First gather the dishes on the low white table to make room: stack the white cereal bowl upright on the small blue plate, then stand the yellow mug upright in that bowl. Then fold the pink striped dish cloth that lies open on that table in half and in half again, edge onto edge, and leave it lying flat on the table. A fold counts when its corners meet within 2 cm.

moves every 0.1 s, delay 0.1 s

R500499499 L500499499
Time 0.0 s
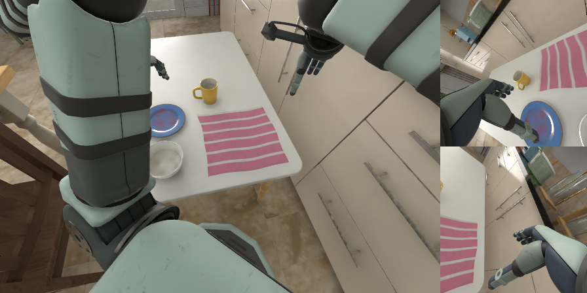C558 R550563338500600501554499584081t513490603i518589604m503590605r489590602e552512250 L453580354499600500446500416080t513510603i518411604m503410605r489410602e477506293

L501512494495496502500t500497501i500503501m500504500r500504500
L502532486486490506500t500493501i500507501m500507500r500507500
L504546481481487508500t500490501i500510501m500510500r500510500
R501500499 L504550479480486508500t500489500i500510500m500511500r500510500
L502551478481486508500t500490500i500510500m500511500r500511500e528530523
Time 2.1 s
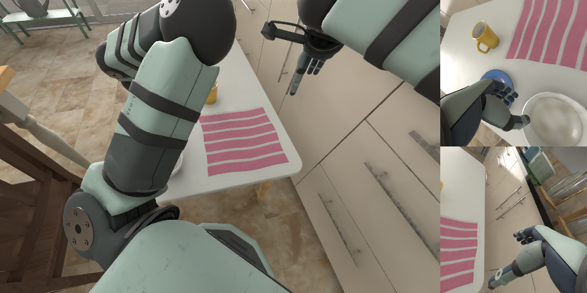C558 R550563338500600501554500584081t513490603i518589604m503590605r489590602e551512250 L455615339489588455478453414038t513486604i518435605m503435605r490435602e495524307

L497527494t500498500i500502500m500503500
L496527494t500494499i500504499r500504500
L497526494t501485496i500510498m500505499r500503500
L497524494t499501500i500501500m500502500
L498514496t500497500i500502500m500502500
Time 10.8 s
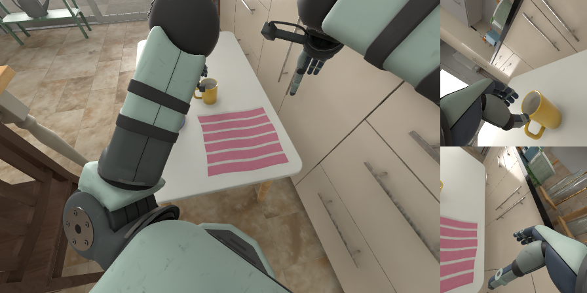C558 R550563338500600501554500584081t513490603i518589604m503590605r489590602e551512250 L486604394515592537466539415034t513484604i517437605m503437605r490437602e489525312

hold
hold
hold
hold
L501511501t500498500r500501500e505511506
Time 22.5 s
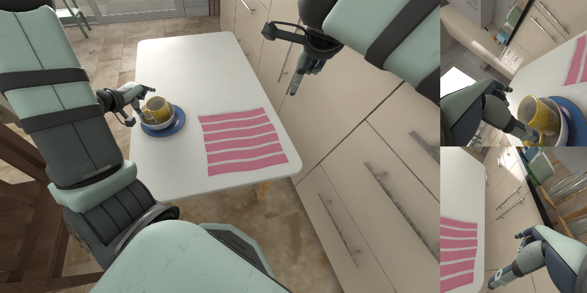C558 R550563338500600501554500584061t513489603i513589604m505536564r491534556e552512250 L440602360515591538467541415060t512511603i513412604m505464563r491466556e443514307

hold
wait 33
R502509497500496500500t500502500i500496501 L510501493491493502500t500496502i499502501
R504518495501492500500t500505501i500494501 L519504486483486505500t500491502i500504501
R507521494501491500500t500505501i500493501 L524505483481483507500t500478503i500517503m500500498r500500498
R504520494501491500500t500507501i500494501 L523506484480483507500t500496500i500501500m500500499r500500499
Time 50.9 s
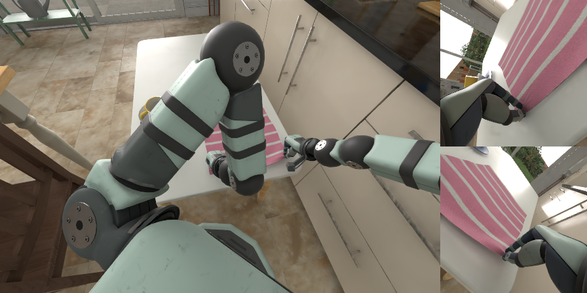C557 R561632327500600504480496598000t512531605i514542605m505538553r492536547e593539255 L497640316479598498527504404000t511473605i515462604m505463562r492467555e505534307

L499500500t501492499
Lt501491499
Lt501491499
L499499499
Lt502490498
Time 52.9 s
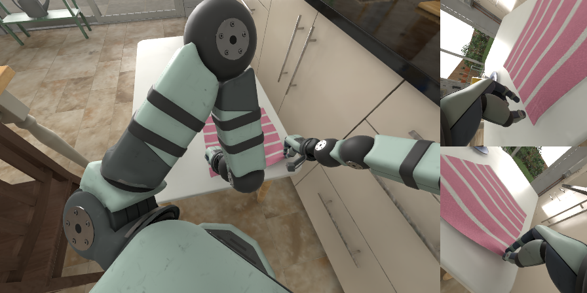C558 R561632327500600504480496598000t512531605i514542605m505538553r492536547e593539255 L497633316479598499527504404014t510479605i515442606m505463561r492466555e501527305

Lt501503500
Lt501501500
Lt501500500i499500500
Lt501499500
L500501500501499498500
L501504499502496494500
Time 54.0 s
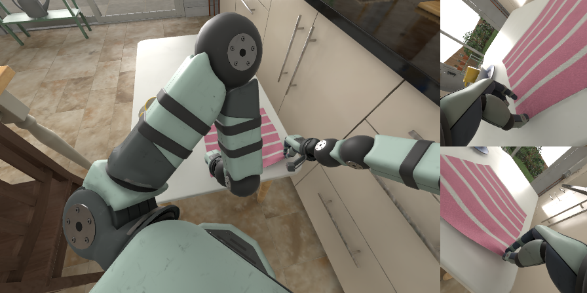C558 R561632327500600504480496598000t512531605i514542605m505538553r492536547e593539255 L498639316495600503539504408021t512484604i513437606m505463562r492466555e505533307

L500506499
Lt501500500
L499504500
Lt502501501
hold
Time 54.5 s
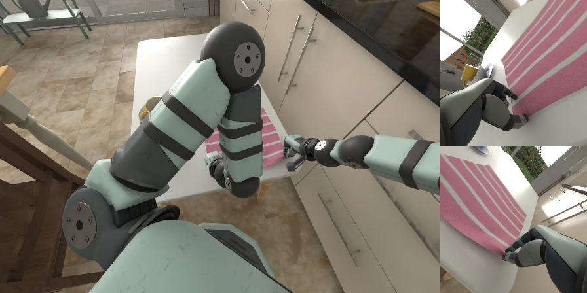C557 R561632327500600504480496598000t512531605i514542605m505538553r492536547e593539255 L498640316496600503539504408021t511484604i513437606m505463562r492466555e505534307

Lt502498501i500505500
Lt501495500i499509499
L499503499t501491500i500511499
Lt501488500i500506500
Lt501488500i500505500
Lt501493499i500504500
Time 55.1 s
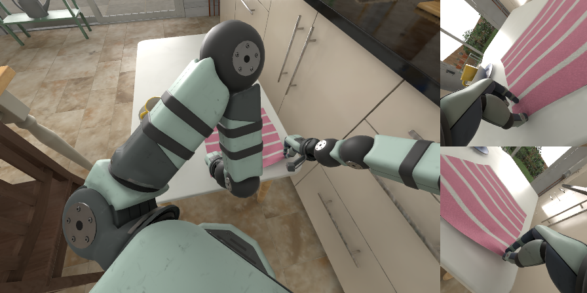C557 R561632327499600504480496598000t512531605i514542605m505538553r492536547e593539255 L498640316496600502539504408013t511481605i513447605m505463562r492466555e505534307

Lt501492499
Lt502492498i501505499
Lt503484496i502511496m500500498r500500498
Lt503477492i503518492m500500497
Lt503479492i503516492r500500497
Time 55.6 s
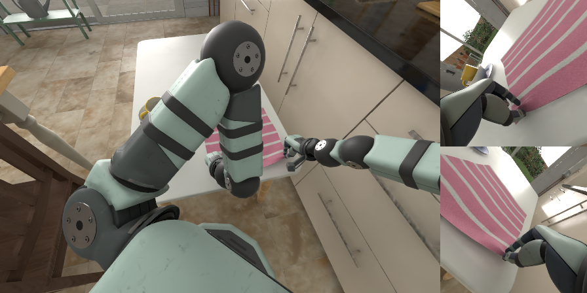C557 R561632327500600504480496598000t512531605i514542605m505538553r492536547e593539255 L498640316496600503539504408000t512471604i514455604m505463562r492466555e505534307

L499502500i501515492m500500497
Lr500500498
Lt503484493i501514493m500500497r500500498
Lt503486495i501513495r500500498
Lt503488496i501511496m500500498r500500498
L499501499t503489496i501510496m500500498r500500498
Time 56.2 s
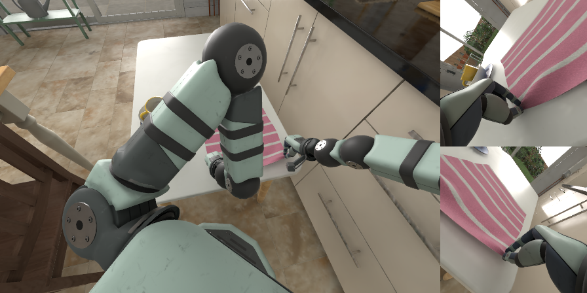C557 R561632327500600504480496598000t512531605i514542605m505538553r492536547e593539255 L498640316495600503539505408000t511468603i515456604m505463555r492466549e506535307

L499500499t503491497i501507497m500500498r500499498
Lt502494499i500504499m500500498
Lt502496499i499502499m500499499
L499500499t502498500i499501500r500499500
Li500501500m500500502r500500501
Lt502499500i500501500m500501503r500500502
Lt501500500i500501500m500501504r500501503
Li499500500m500500503r500500503
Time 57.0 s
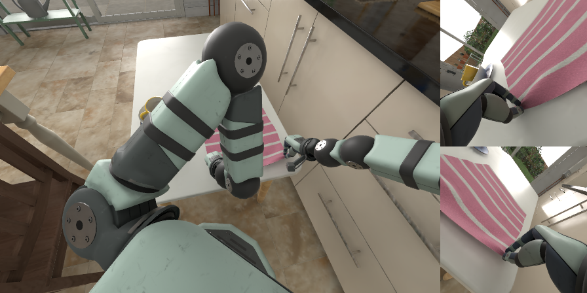C558 R561632327500600504480496598000t512531605i514542605m505538553r492536547e593539255 L498640316495600503539505408000t512468604i514455605m505463556r492465549e506534307

Lt501497499i500503499m500500503r500500503
L499500499t502491498i502508497m500500501r500500501
Lt503486495i503513494m500500498r500500498
Li502514494
L500499500t501486495m500500497
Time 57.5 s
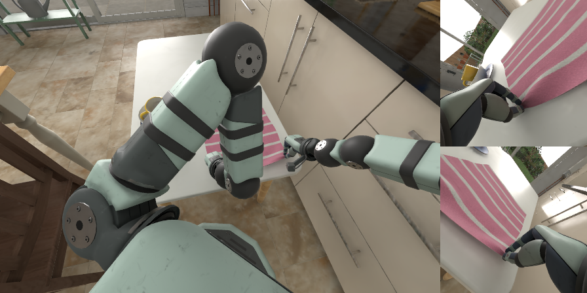C558 R561632327500600504480496598000t512531605i514542605m505538553r492536547e593539255 L498640316495600503539505408000t513466604i518456605m505463557r492465550e506534307

Lt501487495m500500498r500500498
Lm500500498
Lm500500498r500499498
L499499499m500499498
L499498499
L500496500r500499499
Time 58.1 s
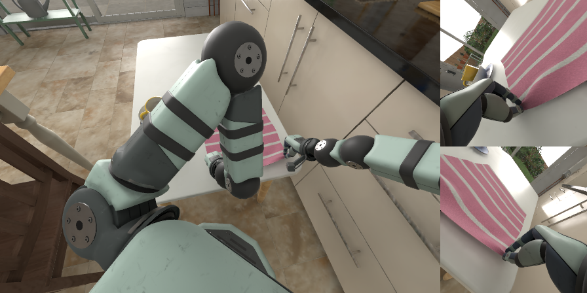C558 R561632327500600504480496598000t512531605i514542605m505538553r492536547e593539255 L498640316495600503539505408000t512466604i516456605m505462553r492464548e506534306

L500494500
L499490499
L500484499e485490507
L501484500e481495514
L500492500
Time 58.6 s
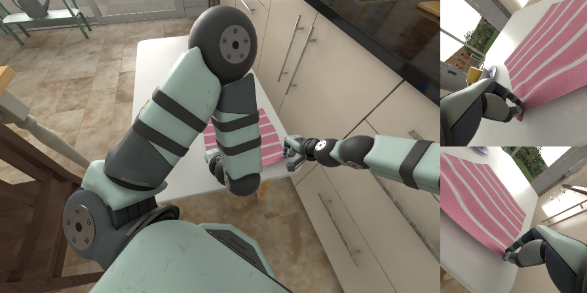C557 R561632327500600504480496598000t512531605i514542605m505538553r492536547e593539255 L499634316495600503539505408000t512466604i516456605m505462553r492464547e502530307

hold
hold
hold
hold
R499483504495500499500 L498483505493501501500e464487516
R498467509490500498500 L497467509487502502500e437467513
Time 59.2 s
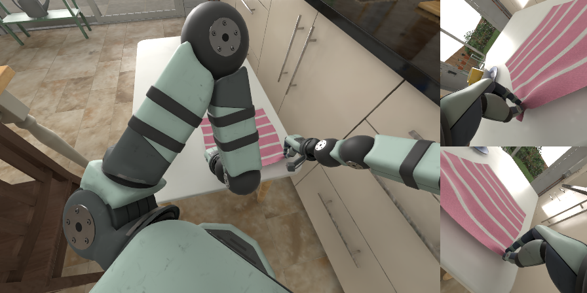C558 R561632327500600504480496598000t512531605i514542605m505538553r492536547e593539255 L499633316495600503539505408000t512466604i516456605m505462553r492464547e499530309

R495460512489500497500 L496461511484503502500e433462499
R497461510489500498500 L498461510484504502500
R498461510488500498500 L499461511484504502500
R498461511488500497500 L499462511484504503500
R497462511489500497500 L498463511485504503500
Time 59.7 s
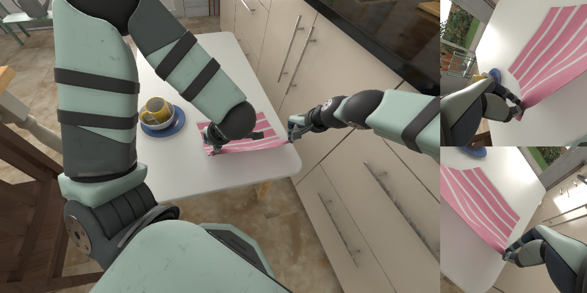C558 R560612332503599484481517597000t511533605i515539604m505538553r492536547e582529256 L497613321491596475535480408000t512466604i516456605m505462553r492464547e466515310

R498464509490500498500t507522490i504482489 L498465509486504502500
R499478505493500499500t507513494i502490494 L499478505491503501500e494494492
R499493500i501493496
Rt505502500i499502501 L501499499
Rm500500501r500500502
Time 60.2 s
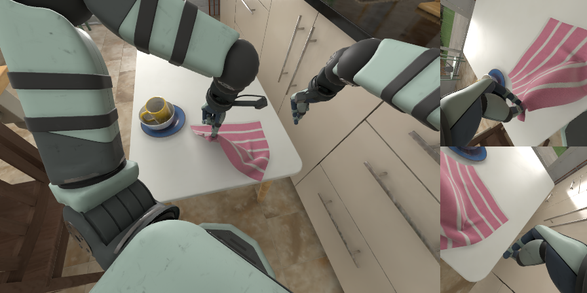C558 R559598336506595469482531593000t508544600i516530600m505538553r492536547e570526260 L497599325487589457530462412000t512466604i516456605m505462553r492464547e458511306

R500499499t505501501i499502501r500500501
Rt505503500i500500499m501500500
Rt504493504i499510503
Rt505497503i500506501m500499503r500499502
Rt505497502i500506502r500499503
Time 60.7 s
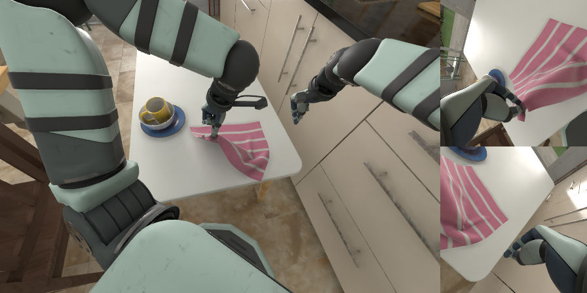C558 R559598336506595469482531593000t507542602i516532600m506538553r492536548e570526260 L497599325486589457530463412000t512466604i516456605m505462553r492464547e458511306

Rt505498501
R499501498501501500500t504498501i501503502m500500502
R492511491504507500500t504495502i501507503m500499503r500499501
R484523482508514499500t503494503i500509504m500499503r500499503
R480528477510517498500t503488503i500514504m500500502r500499504
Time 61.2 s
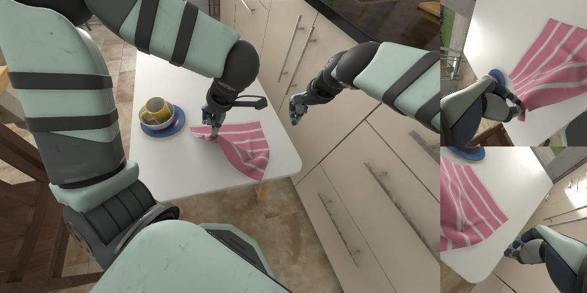C558 R558601334505596471486529595000t508541603i517534601m505537556r492535551e571525258 L497599325486589457530463412000t512466604i516456605m505462553r492464547e458511306

R479528477511518498500t503492502i500511503m500500502r500500504
R478528478510518499500t503491501i500510502m500500505
R478528478510517499500t501498500i499503501m500500504r500500501e491506509
R478528478510516499500t501496500i499504501
R478529478509515499500t501494500i498506500
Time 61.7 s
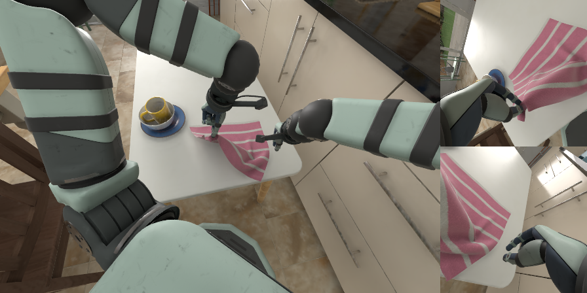C558 R544618322501600491522508597000t510531605i516548605m505537562r492534555e569525260 L497599325486589457530463412000t512466604i516456605m505462553r492464547e458511306

R478529478508515499500t501491500i498509500
R479527479508515499500t501489500i498510500
R487517486506509500500t501490499i499509500
R495506494i499506500
Ri499503500
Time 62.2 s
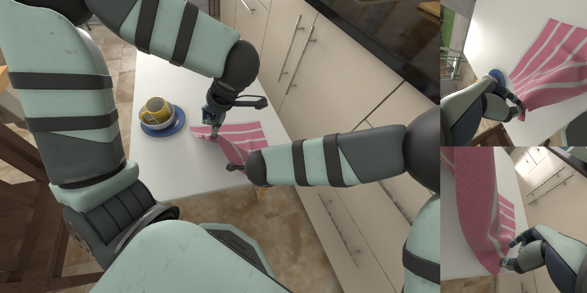C558 R535631313502600504542496591017t512519605i514560605m505537562r492534555e555531267 L497599325486589457530463412000t512466604i516456605m505462553r492464547e458511306

R501499499500501500500
hold
hold
R500511498e505513508
R500522497e508525514
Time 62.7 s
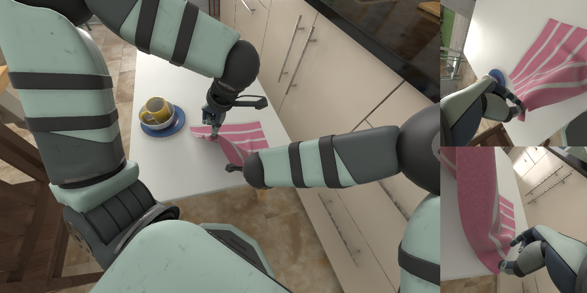C558 R535631313502600504543495590021t512516604i513563605m505537562r492534555e555533268 L497599325486589457530463412000t512466604i516456605m505462553r492464547e458511306

R500523498e509528514
R500517498e509524510
R500509498e506513505
Re502506502
R501504499
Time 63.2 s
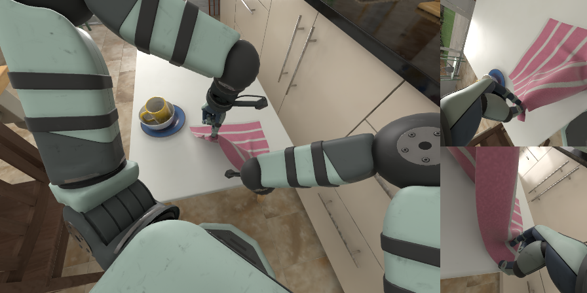C557 R535639313502600504543496590021t512516604i513563605m505537562r492534555e559541273 L497599325486589457530463412000t512466604i516456605m505462553r492464547e458511306

Rt501499501
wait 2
Rt501501500i500499500
Rt501505500i500496500
R500503499t501508500i500492500e503507503
Rt500511500i500490500
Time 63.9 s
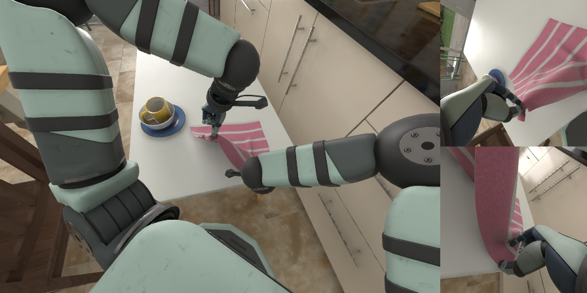C557 R535639313501600503543496590020t512516604i513561605m505537562r492534555e559542273 L497599325486589457530463412000t512466604i516456605m505462553r492464547e458511306

Rt500512500i500490500
Rt501505499i500496499
Rt502513496i502488496m500500498r500500498 L500499499
Rt503521492i504481492m500500497
Rt502520492i503482492r500500497
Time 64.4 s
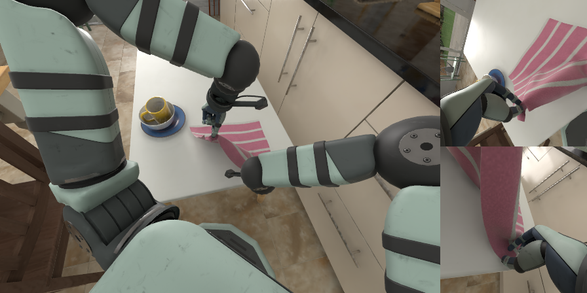C557 R535640313502600504543496590002t512528603i514548604m505537562r492534555e560543273 L497599325486589457530463412000t512466604i516456605m505462553r492464547e458511306

Rt502512495i502489495m500500497
Rt502512495r500500498
Rt503512495i501488494m500500497r500500498e503503501
Rt503513495i502487494r500500498
Rm500500497r500500498e504504501
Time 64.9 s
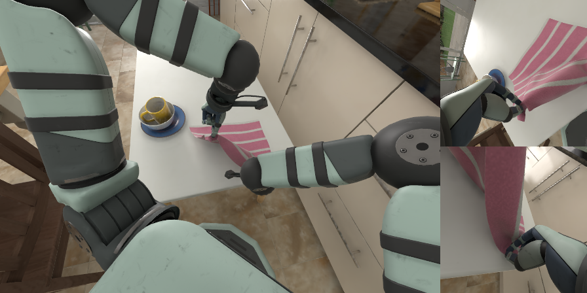C558 R535640313502600504543496590000t512536601i515542602m505537557r492534551e561544273 L497599325486589457530463412000t512466604i516456605m505462553r492464547e458511306

R500499499r500500498
Rt503512496i501488495m500500498r500501498
R500499499t502509497i500490496m500501498r500501498
Rt503508498i501492497
R500499499t502506499i501494498r500501499
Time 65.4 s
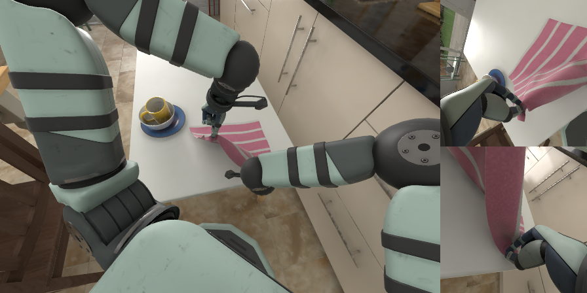C558 R535640313502600504543496590000t511535602i514542603m506537554r492535548e561545273 L497599325486589457530463412000t512466604i516456605m505462553r492464547e458511306

Rt502503499i500497499
Rt502502500i500498500
Rt502500500i500499500m500500501r500500501
Rt501500500m500499503r500499502
R501500499t501500500i499500500m500499504r500499503 L499502499
R504500501500497500500t501500500i500501500m500499504r500499503 L492513499501500501500
R508500502500494500500m500500503r500499503 L486524499
